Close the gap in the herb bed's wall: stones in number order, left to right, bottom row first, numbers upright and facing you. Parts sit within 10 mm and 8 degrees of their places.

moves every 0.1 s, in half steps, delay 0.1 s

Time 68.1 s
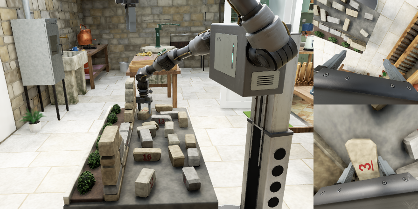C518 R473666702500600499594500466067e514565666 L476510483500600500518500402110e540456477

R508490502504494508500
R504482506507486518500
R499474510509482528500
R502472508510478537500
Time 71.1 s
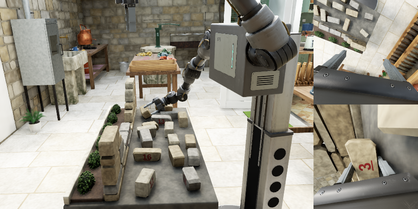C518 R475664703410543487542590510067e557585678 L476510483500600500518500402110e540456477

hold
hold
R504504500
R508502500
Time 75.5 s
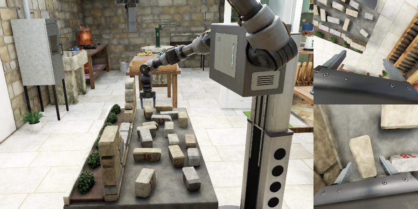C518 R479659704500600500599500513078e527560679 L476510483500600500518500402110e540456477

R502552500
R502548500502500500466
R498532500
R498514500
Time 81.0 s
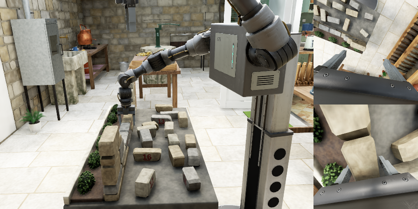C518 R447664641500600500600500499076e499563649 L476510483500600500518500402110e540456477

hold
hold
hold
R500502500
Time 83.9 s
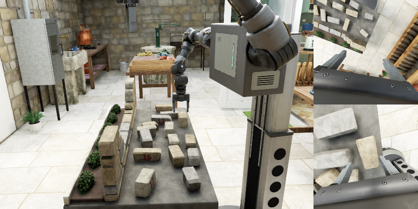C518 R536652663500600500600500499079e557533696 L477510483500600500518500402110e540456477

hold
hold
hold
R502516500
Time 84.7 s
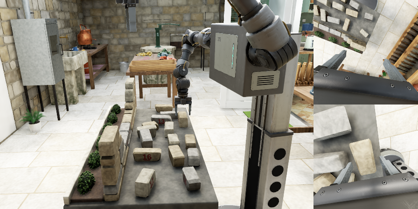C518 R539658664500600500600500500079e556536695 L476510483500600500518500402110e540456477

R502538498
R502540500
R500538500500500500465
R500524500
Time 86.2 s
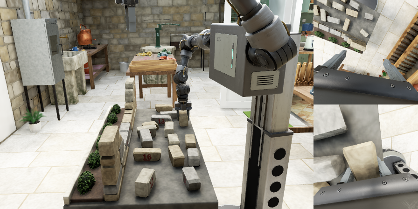C518 R539666664501600500600499501056e552542694 L476510483500600500518500402110e540456477

R459412436500466500500
R446432417500450500500
R435458399500434500500
R426470388500420500500
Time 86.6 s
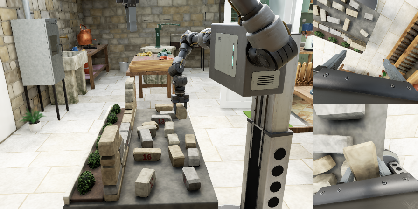C518 R532651652501600500597499523056e551538694 L477510483500600500518500402110e540456477

R422480380500410500500
R420486378500404502500e374572419
R422488376500400502500e367550405
R422488376500398500500e357514391
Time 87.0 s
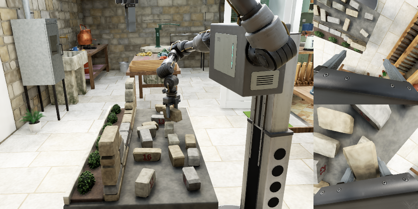C518 R517647629501600501567499575056e530554683 L476510483500600500518500402110e540456477

R424486376500396500500e358480381
R424486382502396500500e372468373
R424486382502394498500e389462368
R424486384500396498500e413468371
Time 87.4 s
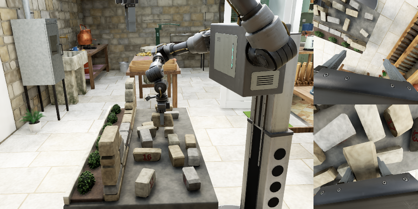C518 R501646605500600502498498600056e502553659 L476510483500600500518500402110e540456477

R422484384500398498500e432476378
R418484390500400498500e448482383
R407484395498404498500e458478388
R395484406498408498500e466472390
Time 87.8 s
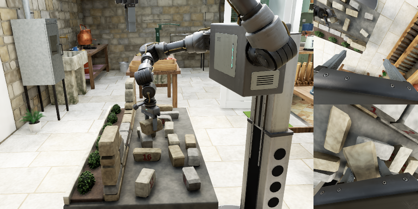C518 R485645581501600504431498573056e487549633 L476510483500600500518500402110e540455477

R386484426500418500500e475472401
R383484444500428500500e483474407
R392484466500440500500e488480421
R407484485500456500500
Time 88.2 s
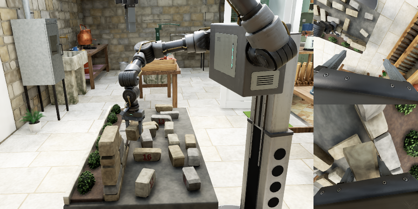C518 R462644565501600504402500521056e481544611 L476510483500600500518500402110e539455477

R436488497500476500500
R462488502
R486490503500498502500
hold
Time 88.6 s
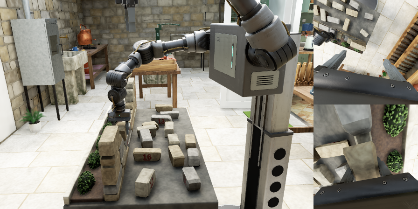C518 R448643562501600504400501500056e481543601 L476510483500600500518500402110e540456477

hold
hold
hold
hold
hold
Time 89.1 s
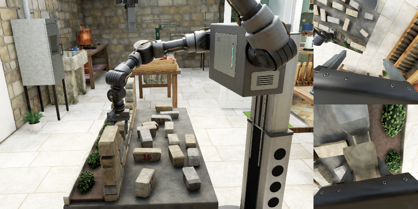C518 R447642563500600504400500500056e481543601 L476510483500600500518500402110e540456477

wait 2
R502504492
R501518484500502500500
R501524478
R499518478
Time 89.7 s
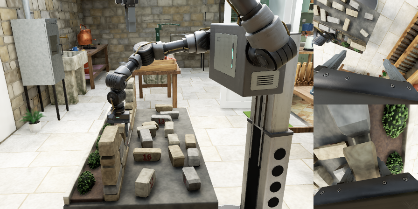C518 R447646561500600504400500501056e481545599 L476510483500600500518500402110e540456477

R501510486
R502508492500500502520
hold
R504504500
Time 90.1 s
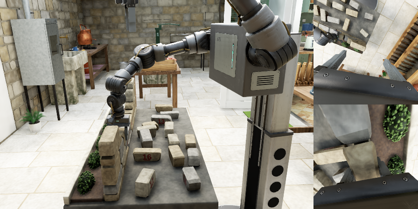C518 R447649558499600504400499501056e482548595 L476510483500600500518500402110e540456477

hold
hold
R500502500
hold
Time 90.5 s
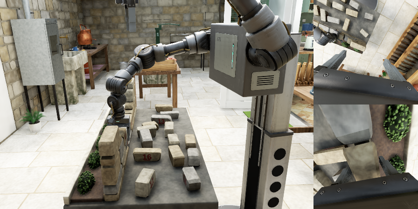C518 R447649558500600504400500501076e482548595 L476510483500600500518500402110e540456477

hold
hold
hold
hold
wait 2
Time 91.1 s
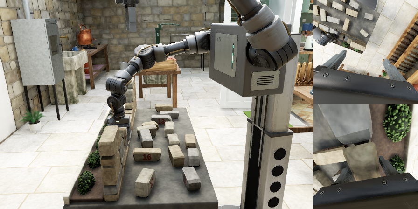C518 R447649558500600504400500501076e482548594 L476510483500600500518500402110e540456477

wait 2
R498474500
R500446498
R502410496
R512392495498498500497
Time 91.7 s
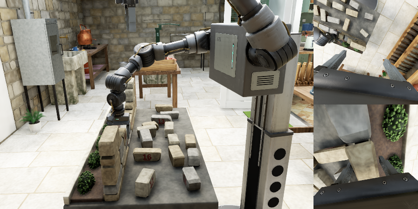C518 R447644558500600504400500501076e481545596 L476510483500600500518500402110e540456477

R532408492
R559448487500496498500e499460526
R589496483500496498500e499484518
R609532480498494498500e499508512
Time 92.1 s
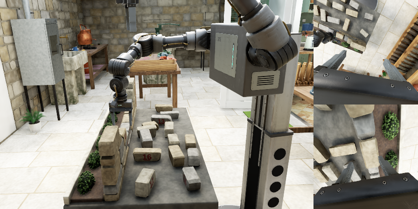C518 R453627556499600503400499499073e480533603 L477510483500600500518500402110e540456477

R623554478498492498500e502534506
R627560477498492498500
R629560477498492498500
R629558477498492498500
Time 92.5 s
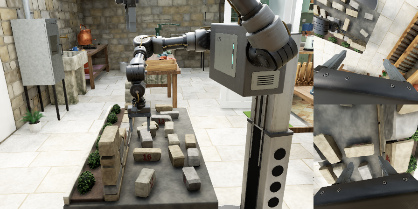C518 R477636552500600502400500494073e480538604 L476510483500600500518500402110e539456477

R629560477498492500500
R625558476498492500500
R611552480
R591542485498496498500
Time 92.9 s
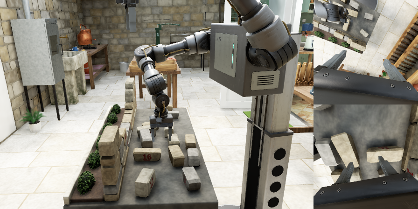C518 R503648547500600501401500489073e483551596 L476510483500600500518500402110e540456477

R563528489
R534514494
R514506499
R504502500
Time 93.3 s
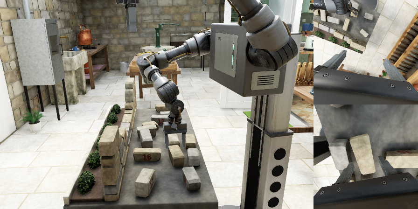C518 R517655545500600500401500487073e486560590 L476510483500600500518500402110e540455477

hold
hold
R500500498500500502500
R502500496
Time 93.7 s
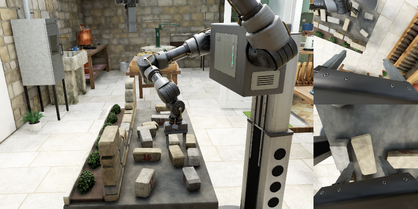C518 R518655545501600500401501487073e486560590 L476510483500600500518500402110e540456477

R504502496
R502502498
R500502500
hold
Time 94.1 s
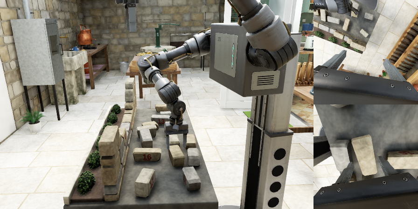C518 R518656544500600500401500487073e486560589 L476510483500600500518500402110e540456477

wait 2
R498520502
R496540502
R498552502
R498552502
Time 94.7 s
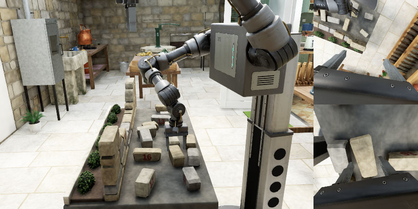C518 R518659545500600500401500487073e487563590 L476510483500600500518500402110e540456477

R500552502
R500548500500502500471
R502532500
R500514500500500500500
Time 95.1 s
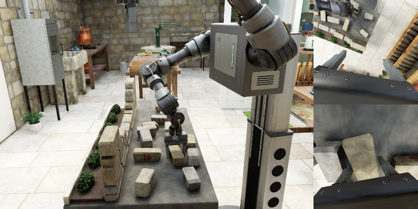C518 R518670545500600500401500487073e490571590 L476510483500600500518500402110e540456477

hold
hold
hold
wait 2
R498478500e490478493
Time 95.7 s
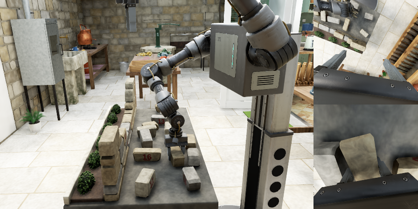C518 R518672545500600500401500487056e491572590 L476510483500600500518500402110e540456477

R498452500e484462493
R494416504
R485392515
R468402536500502500500
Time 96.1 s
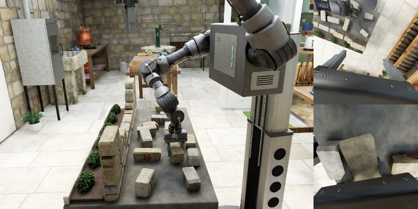C518 R517664545500600500401500488056e488566590 L476510483500600500518500402110e540455477

R449428559502504500500
R430458582502504500500
R419474596502504500500
R412480606502506500500
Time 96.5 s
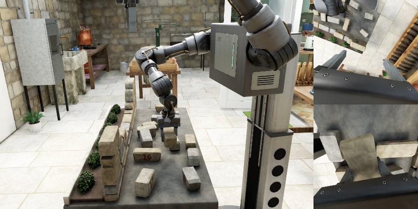C518 R508649556500600501401500489056e483552604 L476510483500600500518500402110e540455477

R413480604502506502500
R413480604502506502500e517462603
R413480598502508502500e519464589
R403480593502508500500e518466569
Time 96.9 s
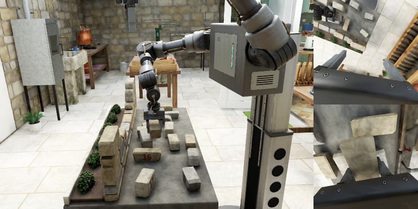C518 R489647577500600502400500493056e485546627 L476510483500600500518500402110e540456477

R392480579502506500500e514470547
R379480554502506502500e500474508
R374482530502506502500e489486477
R387482508e484486457
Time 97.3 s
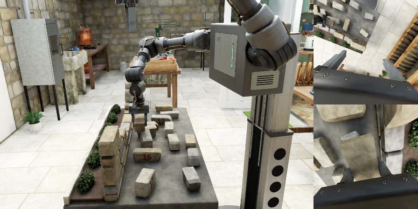C518 R468645594501600503400501498056e487540637 L476510483500600500518500402110e540456477

R410482501502502502500
R442484495
R468488496
hold
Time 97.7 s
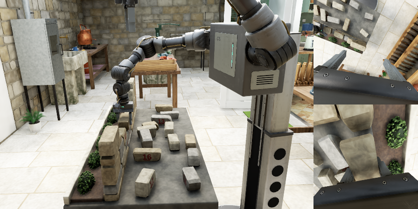C518 R449643595500600504400500500056e484539629 L476510483500600500518500402110e539455476

R498492500
hold
hold
hold
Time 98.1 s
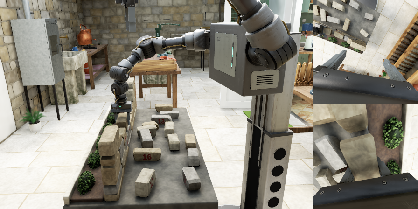C518 R446643596500600504400500500056e484539627 L476510483500600500518500402110e539455476

hold
hold
R504490498
hold
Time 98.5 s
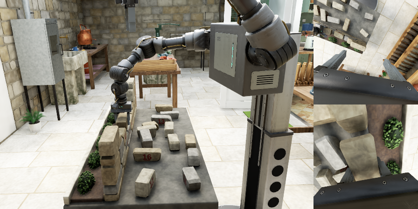C518 R446643595500600504400500500056e484539627 L476510483500600500518500402110e539455476

hold
hold
R503504490
R503516484498502500500
R503522478
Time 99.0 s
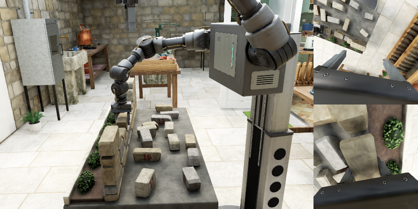C518 R447644595500600504400500500056e484540627 L476510483500600500518500402110e539455476

R501518478
R503510484
R502508494500500500520
R502504498
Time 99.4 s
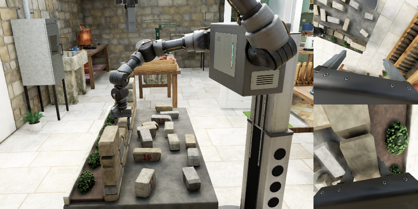C518 R447649591500600503400500501056e483544623 L476510483500600500518500402110e539455476

hold
hold
hold
hold
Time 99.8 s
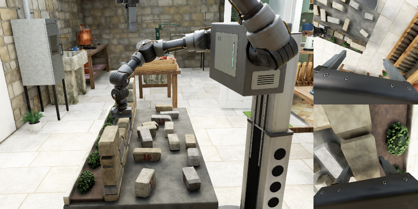C518 R447650590500600503400500501076e483544622 L477510483500600500518500402110e539455476

hold
hold
R502474500
R500444498
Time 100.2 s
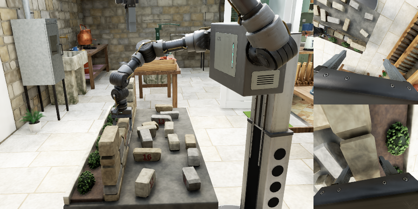C518 R447650591500600503400500501076e483545622 L476510483500600500518500402110e539455476

R502410494
R511392491500500500503
R531408482
R558442469
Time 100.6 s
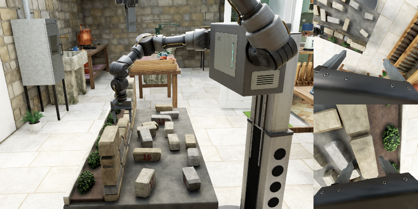C518 R448634590500600503400500501076e483534627 L476510483500600500518500402110e539455476

R584488456
R605520447500502500500
R617540442
R621546440498504498500e493540472
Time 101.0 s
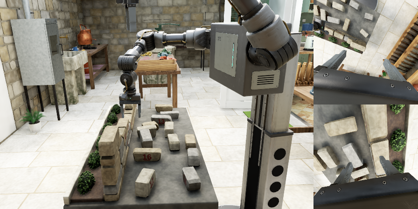C518 R463629582499600503400499501079e484531629 L476510483500600500518500402110e539455476

R623548438e490540453
R623546438498504500500e491546443
R623544438
R623546440498502500500
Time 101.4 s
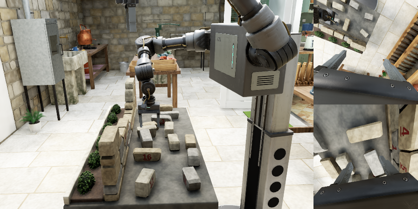C518 R485637571500600502400500503079e482540620 L476510483500600500518500402110e540456477

R623548440498502498500
R623548438498504498500
R623546440
R621544440e527550367
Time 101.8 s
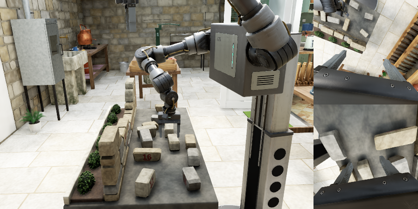C518 R514648557500600501400500506079e483554602 L476510483500600500518500402110e540455477

R609540448500502500500e533538372
R588532456e535536398
R560522471
R533512484498500500500
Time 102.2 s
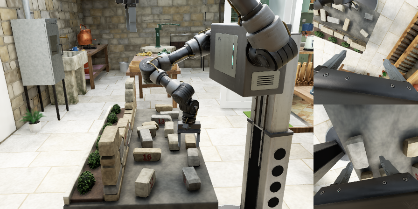C518 R534656547500600501400500507079e490564577 L476510483500600500518500402110e540456477

R512504495
hold
hold
hold
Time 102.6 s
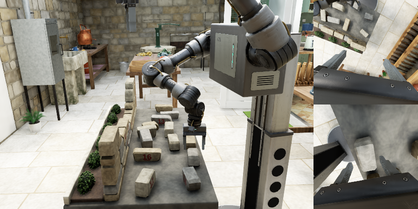C518 R540658544500600500400500507079e492567573 L476510483500600500518500402110e540456477

hold
hold
R498500502
R498502502
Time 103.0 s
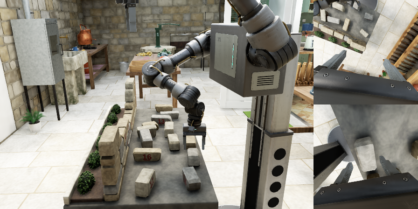C518 R540658544500600500400500507079e492567573 L476510483500600500518500402110e540456477

R498502500
hold
hold
hold
R498516500500502500500
